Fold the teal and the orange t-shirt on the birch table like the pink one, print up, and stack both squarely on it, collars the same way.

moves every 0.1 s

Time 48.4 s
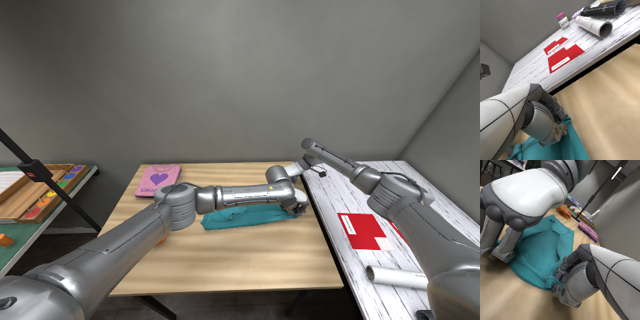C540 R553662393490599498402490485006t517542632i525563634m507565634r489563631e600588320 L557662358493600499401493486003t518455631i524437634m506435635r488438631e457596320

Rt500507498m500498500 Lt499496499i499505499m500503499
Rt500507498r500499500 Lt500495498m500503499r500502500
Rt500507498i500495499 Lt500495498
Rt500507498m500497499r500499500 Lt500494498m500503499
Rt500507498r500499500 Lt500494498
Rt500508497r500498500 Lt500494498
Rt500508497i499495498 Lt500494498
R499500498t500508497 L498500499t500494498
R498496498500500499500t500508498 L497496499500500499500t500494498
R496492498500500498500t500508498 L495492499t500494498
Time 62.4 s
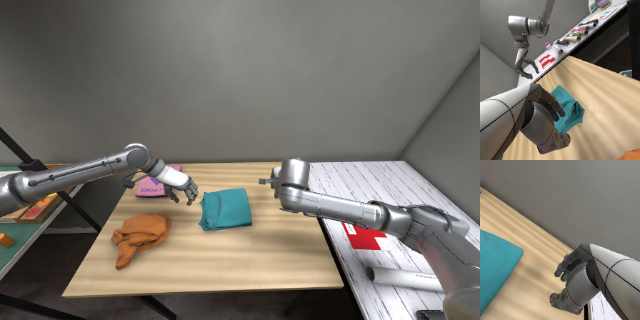C540 R535633366500600500505500600031t515527634i525574635m507574635r489575631e615598305 L446633352500600500400500505032t515473634i525426635m506425635r488425631e365568291

R500499499
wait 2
R496501496500503501500 L507499504500501501500
R492502493499507501500i500501500 L514500510
R491503493499509500500i500500501 L517500514500501501500
R491503493499509500500 L517500514501501501500
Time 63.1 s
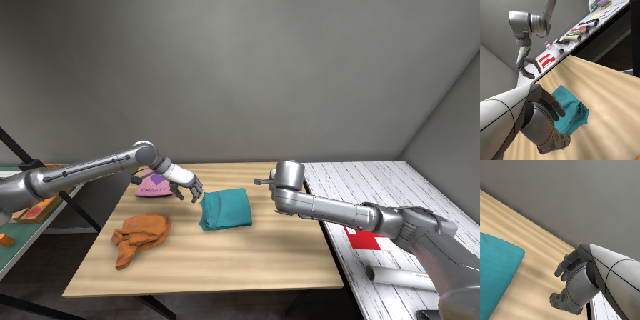C540 R532634364499600499513501599032t515527634i525575635m507574635r489575631e611601306 L451633356499600500400499506032t515473634i525426635m506425635r488425631e369569296

R491503492499509500500 L517500513501501502500
R490504492499509500500t500501500i500499499r500499500 L518500513501501502500t500499500i500501500m500501500r500501500
R489504492499510500500 L519501513500501501500
R489504492499511501500 L520502514500502501500
R489504492499512501500 L521502514501502502500
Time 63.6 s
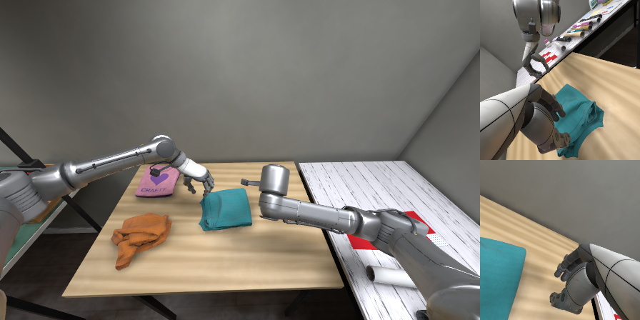C540 R527637360498600497532503595030t515527634i525573635m507574635r489574631e601607307 L460634364497600500400497509030t515473634i525426635m506426635r488426631e379572306

R489505492499512500500m500499500 L521502514501501502500t500499500r500501500
R489505491498513500500t500502500i500499500e480505507 L522503514501501502500t500496499i500501500e525501519
R488506491498513501500t500507499i500497500m500498500r500499500e490482520 L523504514501502502500t500499500
R488506493498514501500t500499500i500501500m500501500e496462531 L525503514501502502500t500497500
R490506494498515500500t500503500i500498500m500499500e493460531 L525504513501502502500t500493499i500503500m500502500
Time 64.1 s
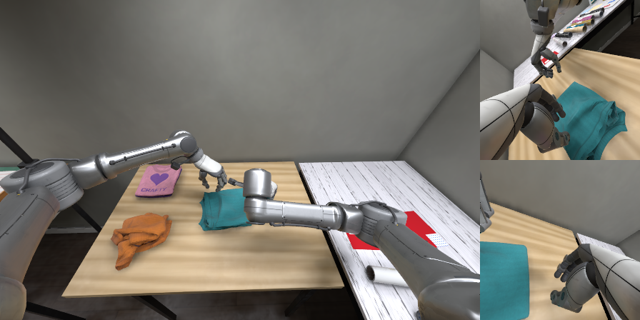C540 R520640356496600495554506584025t515531633i525572635m507573635r489574631e593603315 L472637373493600500401493512027t515470634i525427635m506426635r488427631e392573316

R490506494498516500500t500497501i500501500e488467526 L525506511t500501500i500500501m500501500
R490507494498516501500m500499500e485474521 L526506509501501501500i500499500
R489507495498514501500e485484514 L528507508501502501500
R489507495499511501500e485492509 L530509509501501501500
R490507496499510502500e486497506 L531511509501501502500
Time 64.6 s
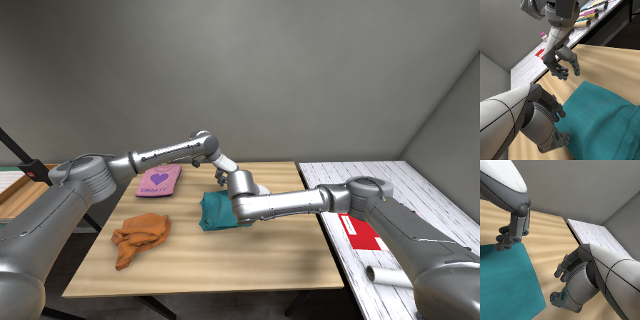C540 R514645353493600494575509565028t515529634i525573635m507572635r489573631e585591324 L487641379490600501402490514027t515471634i525427635m506427635r488427631e408575323

R490507496499509502500e486500504 L530512508
R490508497499509501500e486501503 L528512506501501501500
R491508497499509501500e487502502 L524512505501501501500
R493508497499509502500e490503501 L519513504501501501500
R494508497499509502500e492504500 L514512502501500501500
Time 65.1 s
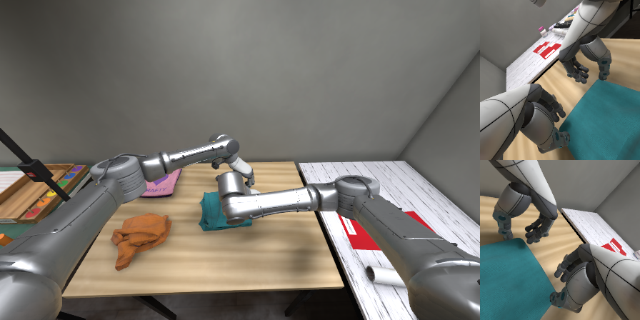C540 R509650351489599494585513551028t515528634i525573635m507572635r489573631e578592326 L501649383487599501402487516028t515471634i525427635m506427635r488427631e425579327

R496509498499507501500e493501501 L508511501501500501500
R498508498500504500500e496498502 L503510500
R499508499500502500500e498495503 L500509499
R499507499e498495503 L500508498
R500507499e498498501 L500507498
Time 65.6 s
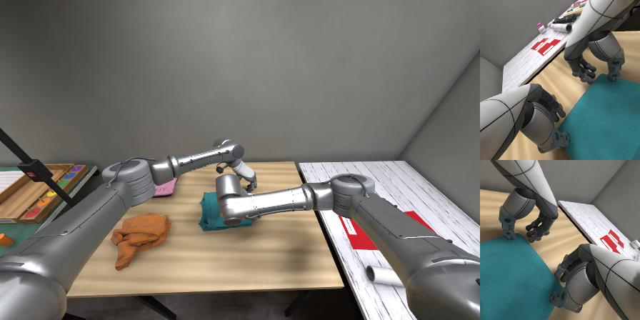C540 R507655351488599494589514544028t515528634i525573635m507572635r489573631e576591327 L503655384486599502402486516028t515471634i525427635m506427635r488427631e430581327

R500507499 L499507499
R500507499 L499507499
R500506499 L500507498
R499506499 L500506498
R499506499 L499505499
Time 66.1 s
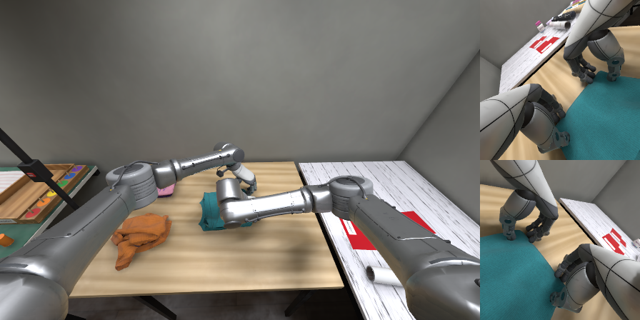C540 R507659351488599493589514544028t515528634i525573635m507572635r489573631e575593326 L503659384487599502402486516028t515471634i525427635m506427635r488427631e431584326

R500506499 L499505499
R500505499 L500505499
R500505499i500500501 L500505499
R500506499 L499504499
R500506499m500501501 L499504499i501498501
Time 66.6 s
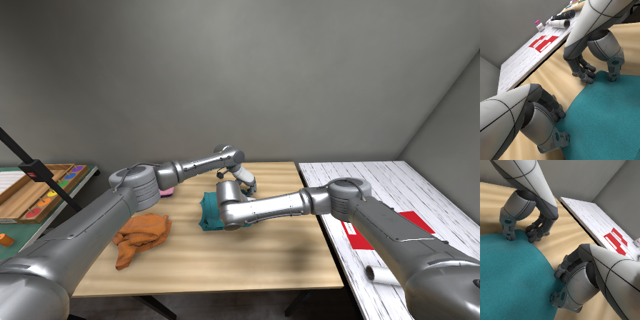C540 R507661352488599494589513544027t515528634i525571635m506572635r489573631e575594326 L503661385487599502402487517027t515472634i524429634m506427635r488427631e432585326

hold
Ri501503501m500502501 Li501497501
Rt500501500 Li500496502
Li500495502
Rt500503500i500501501m500500501r500499500 Lt500499500i500497501m500501500r500501500
R498505498t500505499i500499500m500499500r500496500 L497504500t500497499i500499500r500504500
R497505497t501513497i499494499m500497499r500493500 L496504500t501489498i500504499m500502500r500506500
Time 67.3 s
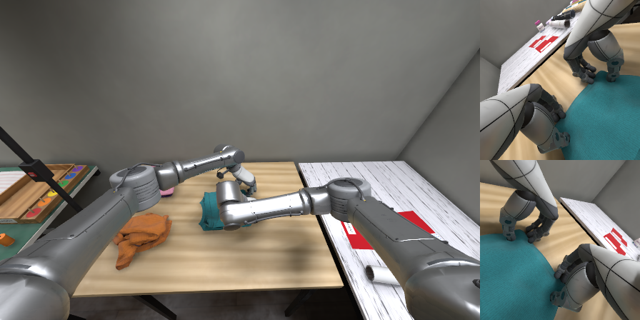C540 R507661352488599495589513544024t515530634i525570635m506571635r489572631e575594326 L503661385487599502402487516026t515471634i524430635m506428635r489428631e432585327

R497505497t502520494i499490497m500495498 L495503500t502482495i499508498m500504499
R497504497t501517495r500496500 L494503500t501482495i499508498m500504498
R497503497t500512496i500494498m500496499 L495502500t501487496i499507499m500504499r500502500
R497503497t500508497r500498500 L495501500t500492498m500503499r500502500
R497503497t500508497i499495499 Lt499493498i500506499m500503500r500502500
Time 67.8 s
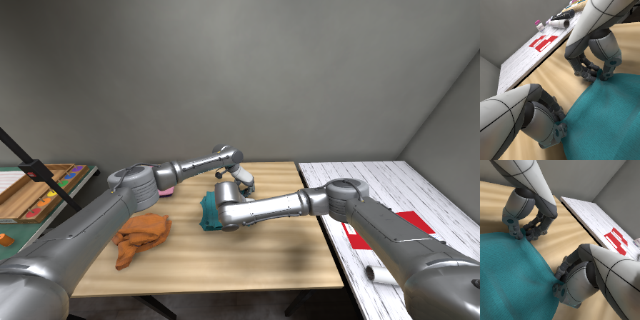C540 R506662351488599494589513544006t518544631i525563633m506567634r489565631e574595326 L501662385487599502402487516005t518456630i524436634m506432634r489434631e431585326

R496503496t500508497i499494499m500497500 L495502500t500493498i500507498m500504499r500503500
R496503496t500508498m500496500r500499500 L495502500t500492497m500504499r500503500
R497503496t500509497i499493498r500498500 L495502500t500492497i499507498m500504499r500503500
R497503497t500509497m500496499 L495502500t500492497m500504499
R497504497t500510497i499492498m500495499r500498500 L495502500t500492497
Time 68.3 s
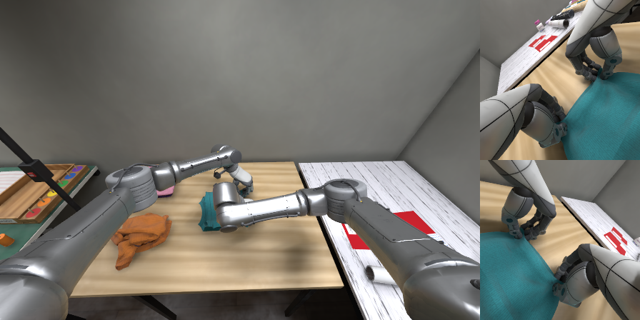C540 R504662351488599494589513544004t518544631i524563634m507566634r489563631e572595326 L500662385487599502402487516003t518455631i525437634m506434634r489437631e430585326

R497504497t500510497 Lt500491497i499507498m500504499r500501500
Rt500510496r500498500 Lt500491497
R499504497t500511496i499491498m500495498r500498500 Lt500491497i499508498r500501500
Rt500511496 Lt500491497m500504499r500502500
Rt500511496i499491497m499494498r500498500 Lt500490497m500505499
Rt500512496 Lt500490496i498508497
Rt501512495 Lt500489496i498509497r500502500
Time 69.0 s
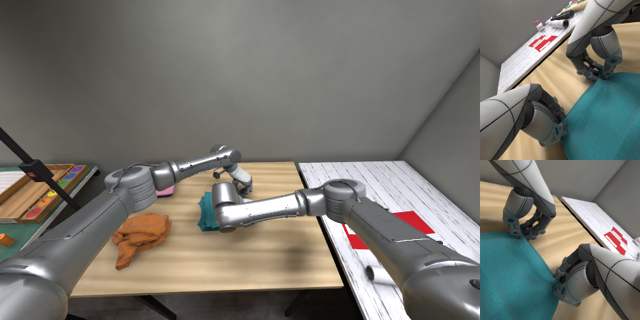C540 R504662350488599494589513544003t518544632i525562634m506564635r489560631e572595326 L500662385487599502402487516002t518455632i525438634m507435635r489440632e430585326

Rt501512495 Lt500489496m499505498
Rt501512495i498491497 Lt500489496
Rt501512495 Lt500489496
Rt501512495 L497502501t500489496m500505498
R499502497501501501500t501512495 L497500501498501501500t500489496
R499500496503501501500t501512495 L497498501496501500500t500489496
R498497496503501500500t500512496 L498496500t500489496i499510497
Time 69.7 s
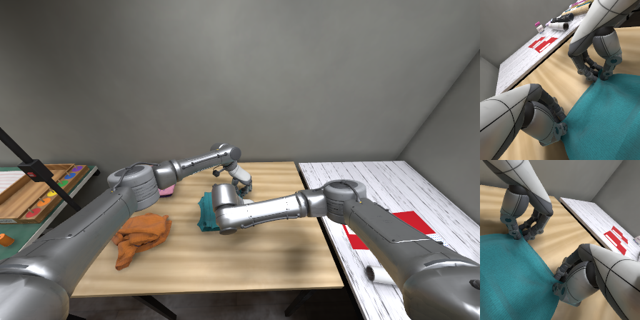C540 R504661350487599497589513544003t518545632i524562635m506564635r489560631e572596325 L499661385487599499402487518002t518455632i525438634m506436635r488441632e431585326

R497495497t500512496 L497494499t500489496m500505498r500501500
R496493497t501512496r500499500e496495504 L496491498t500489496m500505498
R496491497t501512495i499490496m500494498 L496490498500501499500t500488495m500505498r500501500
R496489498500501499500t501512495 L495488499t501488495i498510496r500501500
R495488498t501512495 L494487499t501488495
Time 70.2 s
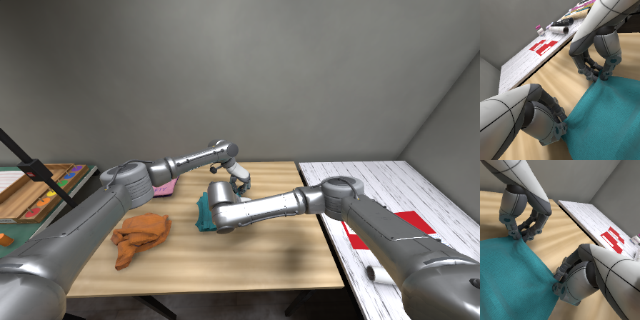C540 R502657349488599499590512543002t518545632i524562635m506563635r489559631e571594326 L497657384488599498402488519000t518454632i525439635m506437634r489442632e428583326

R494487498500500499500t501513495i499490497r500499500e492487507 L494485498501500499500t500488495
R493485497500500498500t501513495e491478511 L493484498t501488495m500505498
R492483497t501513495e488473513 L492483498500500498500t501488495
R491481497500500499500t501513495i498489496m500494498e488471513 L491480498t501488495
R489477497500499498500t501513495e485467513 L488476497500500499500t501488495
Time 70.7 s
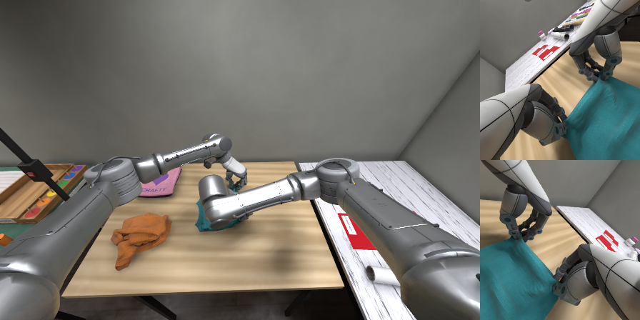C540 R497648348490600499590509543002t518545632i524562635m506563635r489558631e566583332 L493647383490600499402490519000t518454632i525439635m507438634r489442632e421580325

R486473497t501513495e481462513 L485472497500499498500t501488495
R484470496499500498500t501514494r500499500e480469509 L482469496500499498500t501488495e478485498
R482468496499500498500t501514494e480480505 L480467496500499498500t501488495e478483498
R482468497500499498500t501514494e480481504 L481466497500499498500t501488495
R483468499500498498500t501514495e480475504 L482467497500499498500t501488495
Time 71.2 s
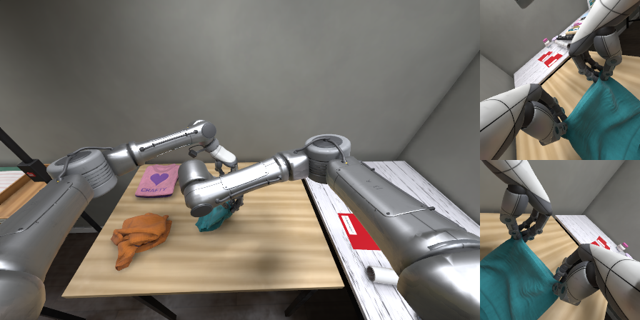C540 R488631347494600499589506544001t518545632i524562635m506563635r489557631e555567336 L484631382494600499402494517000t518454632i525439635m507438634r489442632e408571324

R485469499500498498500t501514495e481469504 L483468497500499498500t501488495
R486470498500498497500t501514494e481470502 L483469497500498497500t501488495
R487471497500498497500t501514494m500494497e482470501 L483470497500498497500t501488495
R487472496500498498500t501514494e482469500 L484471497500498498500t501488495
R489474496501498498500t501514495e486470499 L486473497500497498500t501488495
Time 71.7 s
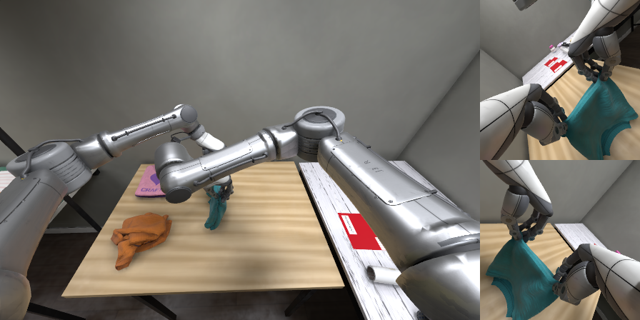C540 R481615346499600499588501548001t518545632i524562635m507563635r489557631e545550337 L475615381499600500401499514000t518454632i525439635m507438634r489442632e397564320

R492474497501497499500t501514495e488468498 L487473498500497498500t501488495
R494477497500497499500t501514495e491468497 L489476498500497499500t501488495
R496479499500497499500t501514494e493468496 L492478499500497500500t501488495
R498481500500497500500t501514494i499488496r500499500e494468495 L493481499500496500500t501488495
R498482500500496500500t501514494e496467494 L493481499500496500500t501488495
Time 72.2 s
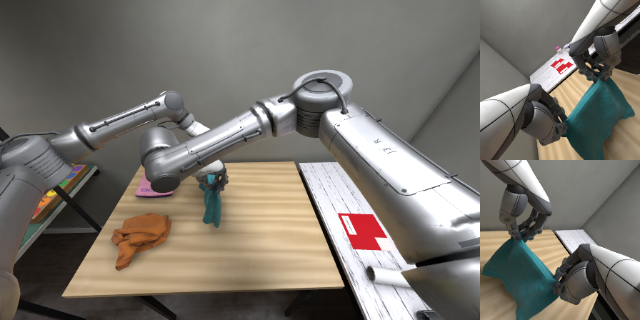C540 R477604346500600500585500553001t518545633i525561635m507563635r489557631e540532335 L469604380500600500400500507000t518454632i525439635m507438634r489442632e391558317

R499484499500496500500t501514495e498475495 L494483498500496500500t501488495
R500485498500496500500t501515494m499493498e500481496 L494485497500496500500t501488496
R501486499500495500500t501515494e501483496 L495486498500495501500t500488496
R501487500500495500500t501515494e501484496 L496487498500495501500t501488495r500501500
R501488500500496500500t501515494m500493497e501485496 L496488498500496500500t501488495m499505498
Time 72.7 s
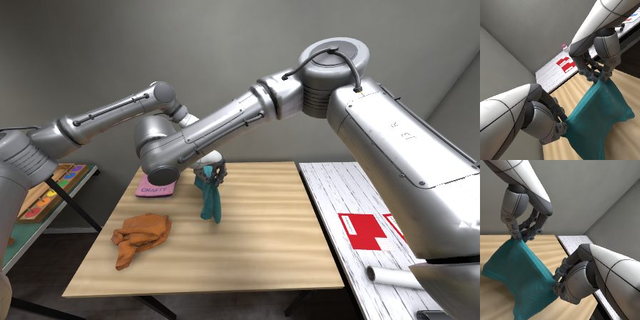C540 R477598346501600500580499560000t518545633i525561635m506562636r489556631e539520332 L466597380500600500400500499000t518454632i525439635m507438634r489442632e387554315

R501489499499496501500t501516494r500499500e501486496 L497490498500496500500t501488495
R502490499500496500500t501516494e502487496 L498491498500496500500t501488495
R503491500500496500500t501516494i498489496e502487496 L498491498500496500500t501488495
Rt501516494i498488496 L499493499t501488495
Rt501516494 Lt501488495
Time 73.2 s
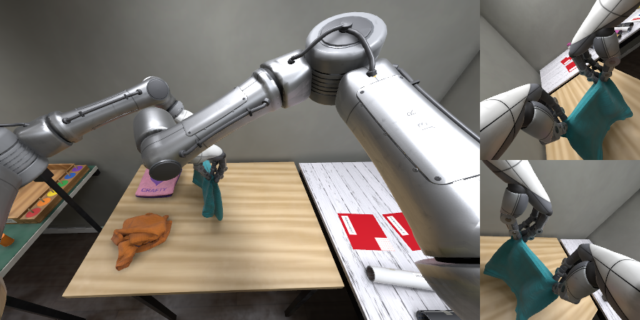C540 R477594347500600500576500565000t518545633i525560636m507562636r489555631e540512330 L464593379500600500400500493000t518454632i525439635m506438634r489443632e384552313

R502499499t501516494 Lt501488495
Rt501517493m499492497r500499500 Lt501488495
R501499498t501517493 Lt501488495
Rt501517493i497488495 L501499498t501488495
Rt502517493 Lt501488495
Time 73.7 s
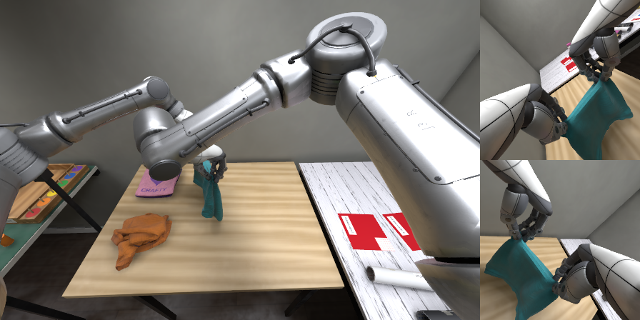C540 R477593346500600500576500565000t518544633i525560636m506561636r489554631e540512330 L464593379500600500400500493000t518454632i525439635m506438634r489443632e384552313

Rt502517493 Lt501488495
Rt502517493 Lt501488495
Rt502517493 Lt501488495
Rt502517493 Lt501488495
Rt502517493 Lt501488495
Rt502517493 Lt501488495
Rt502517493 Lt501488495
Rt502517493 Lt501488495
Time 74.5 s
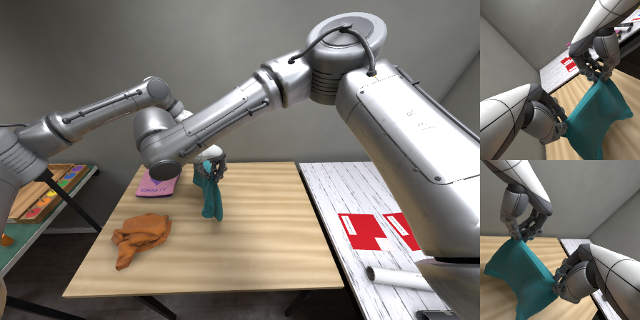C540 R477594346500600500576500565000t518544633i524560636m506561636r489554631e540512330 L464593379500600500400500493000t518454632i525439635m506438634r489443632e384552313

R502499500500498500500t502517493 L500499500501498500500t501488495
R503499502500496500500t502517493e502495498 L498498501501496500500t501488495
R503499503500495500500t502517493e503494498 L497498501500495500500t501488495
R503498503500494500500t502517493e505497500 L496498501500494500500t501488495
R504498504500494500500t502517493 L496499501500494500500t501488495
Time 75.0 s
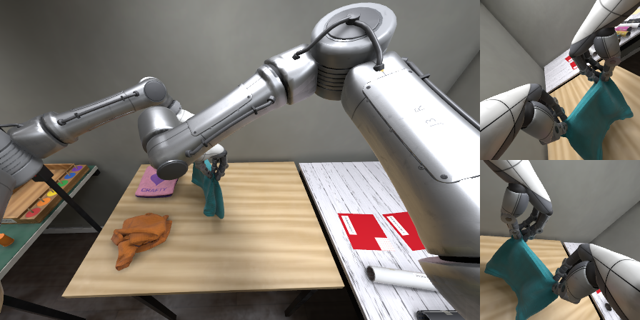C540 R478593348500600500570500571000t518544633i524560636m506561636r489554631e542510330 L462593380500600500401500484000t518454632i525439635m506438634r489443632e383551312

R504499505500493500500t502517493 L496499501500493500500t501488495
R504499506500493500500t502517493 L496499502500493500500t501488495
R505499507501492500500t502517493 L496499502500492500500t501488495
R505499508500491501500t502517493 L495499502500491500500t501488495
R504498509500491501500t502517493 L494498503501491501500t501488495
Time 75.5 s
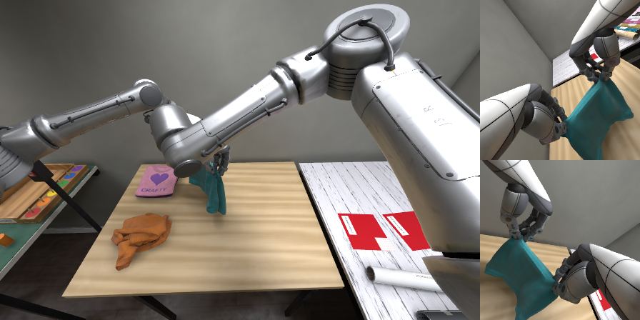C540 R480593353500600499559500581000t518544633i524560636m506561636r489554631e547510330 L459593382500600500405500469000t518454632i525439635m506439634r489443632e380551310

R504498510500491500500t502517493 L494498503501490501500t501488495
R504499511500490500500t502517493 L495498503500490500500t501488495
R505499513500488500500t502517493 L494498504500489500500t501488495
R505499514500488500500t502517493 L493498504500488500500t501488495
R505498515501488501500t502517493 L494498503501488500500t501488495
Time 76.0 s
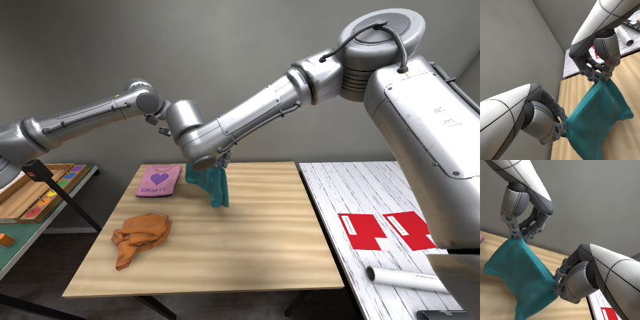C540 R481593360501600499543500590000t518544633i524560636m506561636r489554631e554511332 L456592384500600500412500452000t518454632i525439635m506439634r489443632e377550307

R505498515501487501500t502517493 L494499503501487500500t501488495
R505498516500487500500t502517493 L494498504500487500500t501488495
R504499518500487500500t502517493 L494498504500487500500t501488495
R504499519501486500500t502517493e514504501 L494499505501487500500t501488495
R503499519501486500500t501517493e513505501 L494499505501487500500t501488495e499498499
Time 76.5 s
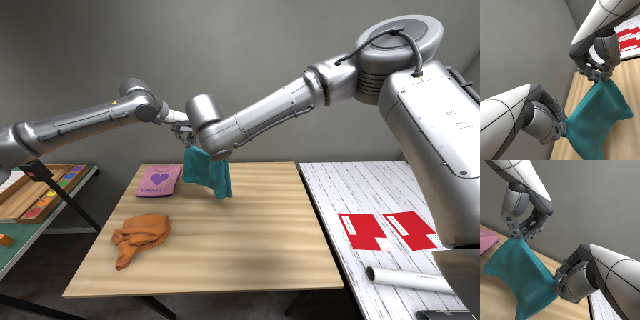C540 R482593371501600500516500599000t518544633i524560636m506561636r489554631e562513332 L451592387501600500428501430000t518454632i525439635m506439634r489443632e374549304

R503498519501487501500t501517493e513506501 L495498504501487500500t501488495
R503498519501487501500t501517493 L496498504501487500500t501488495
R503498519501487500500t501517493 L497499504501487500500t501488495
R502499519502488500500t501517493 L497498504501488500500t501488495
R501499519502489500500t501517493 L497498504502489500500t501488495
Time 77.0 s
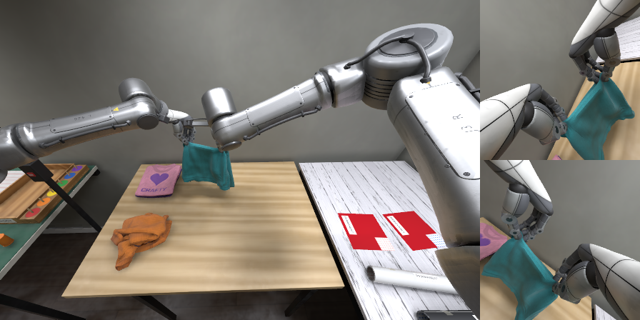C540 R483592381501600502494498600000t518545633i524560636m506561636r489554631e568516333 L449592390501600501446502416000t518454632i525439635m506439634r489443632e373549304

R502499517501490500500t501517493 L498499504502489500500t501488495
R502498516501490501500t501517493 L498499503501490500500t501488495
R501498515502490501500t501517493 L499499503501491500500t501488495
R501499515502491501500t501517493 L499499503501491500500t501488495
R501499514501492500500t501517493e500504501 L499499503501492501500t501488495
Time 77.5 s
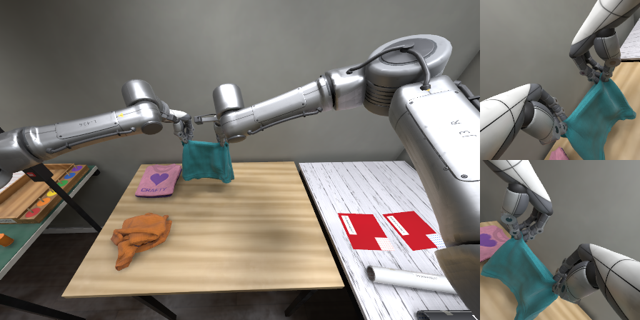C540 R482592390501600504476496597000t518545633i524560636m506561636r489554631e571519333 L447592393501600504462504407000t518454632i525439635m506439634r489443632e374550304

R500499513501492500500t501517493e499503501 L499499503501492501500t501488495
R500498513501492501500t501517493 L499498502501492500500t501488495
R501498509501495501500t501517493 L500499501501495500500t501488495
R502498504t501517493 Lt501488495
Rt501517493 Lt501488495
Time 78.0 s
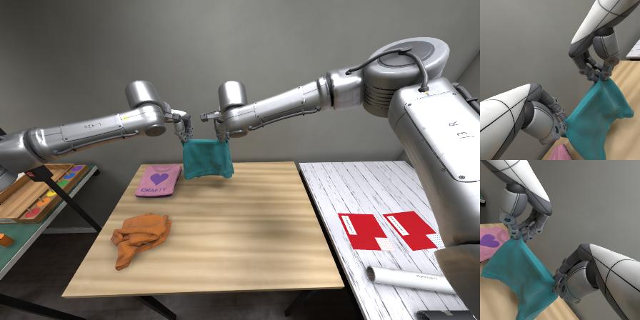C540 R482592396500600505465495594000t518545633i524560636m506561636r489554631e571520334 L447592394500600505473505404000t518454632i525439635m506439634r489443632e375551305

Rt501517493 L501498498t501488495
Rt501517493 Lt501488495
Rt501517493 Lt501488495
Rt501517493 Lt501488495
Rt501517493 Lt501488495
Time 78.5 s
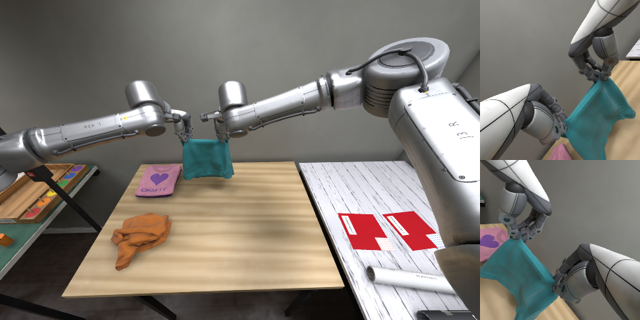C540 R482592396500600505466495594000t518545633i524560636m506561636r489554631e571520334 L447592394500600505472505404000t518454632i525439635m506439634r489443632e375551305

Rt501517493 Lt501488495 B500501500
Rt501517493 Lt501488495 B501507500
Rt501517493 Lt501488495 B502517500
Rt501517493 Lt501488495 B503529500
R495500499500499499500t501517493 Lt501488495 B504541500
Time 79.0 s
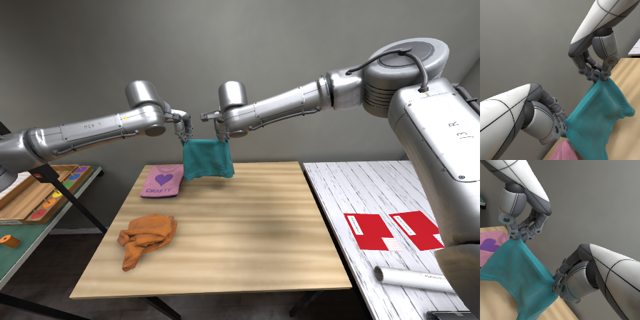C540 R481592396499600505465495594000t518545633i524560636m506561636r489554631e572520334 L446591394499600505472505404000t518454632i525439635m506439634r489443632e376551305

Rt501517493 Lt501488495 B505550500
Rt501517493 Lt501488495 B506555500
Rt501517493 Lt501488495 B506558500
Rt501517493 Lt501488495 B506559500
Rt501517493 Lt501488495 B506556499
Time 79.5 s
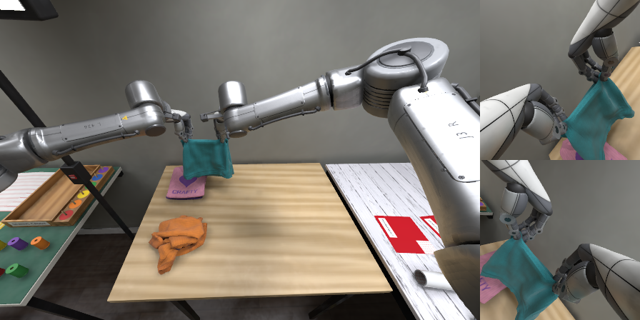C540 R482592396500600505465495594000t518545633i524560636m506561636r489554631e575520333 L447592394500600505472505404000t518454632i525439635m506439634r489443632e379551305

Rt501517493 Lt501488495 B505551500
Rt501517493 Lt501488495 B504544500
Rt501517493 Lt501488495 B504534500
Rt501517493 Lt501488495 B503523500
R505499499t501517493 Lt501488495 B501510500
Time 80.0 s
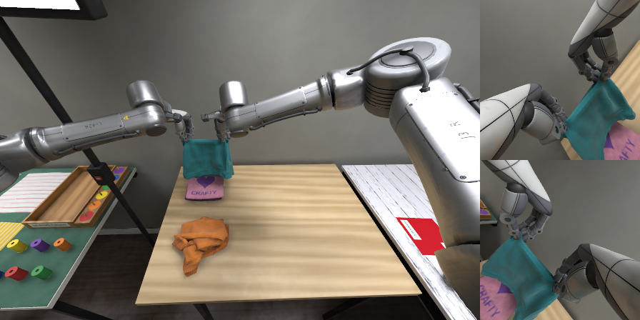C540 R483592396500600505465496594000t518545633i524560636m506561636r489554631e574520333 L448592394500600505472505404000t518454632i525439635m506439634r489443632e378551306

Rt501517493 Lt501488495
Rt501517493 Lt501488495
Rt501517493 Lt501488495
Rt501517493 L497500499500499500500t501488495
Rt501517493 Lt501488495
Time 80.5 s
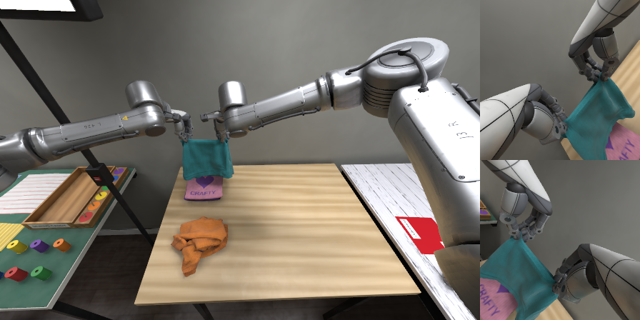C540 R482592396500600505465495593000t518545633i524560636m506561636r489554631e571520334 L447592394500600505473505404000t518454632i525439635m506439634r489443632e375551305

Rt501517493 Lt501488495
Rt501517493 Lt501488495
Rt501517493 Lt501488495
Rt501517493 Lt501488495
Rt501517493 Lt501488495
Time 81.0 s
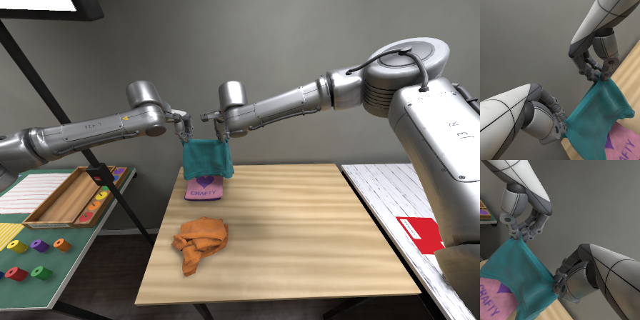C540 R482592396500600505465495594000t518545633i524560636m506561636r489554631e571520334 L447592394500600505473505404000t518454632i525439635m506439634r489443632e375551305

Rt501517493 Lt501488495
Rt501517493 Lt501488495
Rt501517493 Lt501488495
Rt501517493 Lt501488495
Rt501517493 Lt501488495
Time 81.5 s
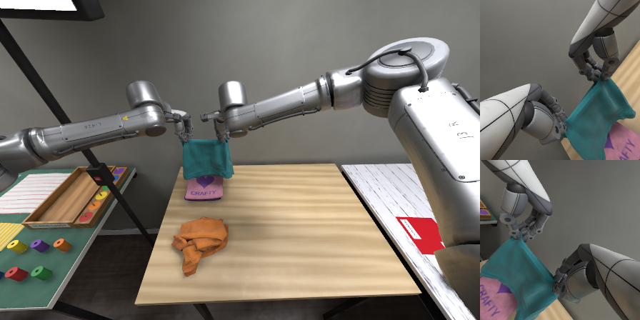C540 R482592396500600505465495594000t518545633i524560636m506561636r489554631e571520334 L447592394500600505473505404000t518454632i525439635m506439634r489443632e375551305

Rt501517493 Lt501488495
Rt501517493 Lt501488495
Rt501517493 Lt501488495
Rt501517493 Lt501488495
Rt501517493 Lt501488495
Rt501517493 Lt501488495
Rt501517493 Lt501488495
Rt501517493 Lt501488495
R501499500t501517493 L501499500t501488495
